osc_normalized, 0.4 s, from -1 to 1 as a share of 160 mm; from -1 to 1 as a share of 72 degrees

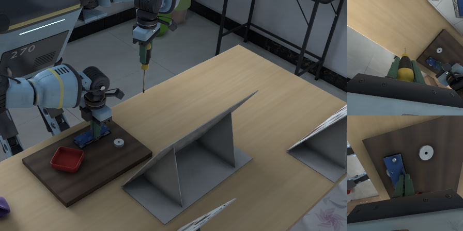R 467 -14 834, 0 -1 -100, 100 0 0, 2. L 437 222 1022, 1 0 -100, 37 -93 1, 29. Base. Camera 1439 -730 1895, -52 58 -63, 70 71 8

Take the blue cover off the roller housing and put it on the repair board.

[0.001, 0.000, 0.041, 0.000, 0.000, 0.000, 1.00, -0.004, 0.004, 0.004, 0.000, 0.000, 0.000, 1.00, 0.000, 0.000, 0.000]
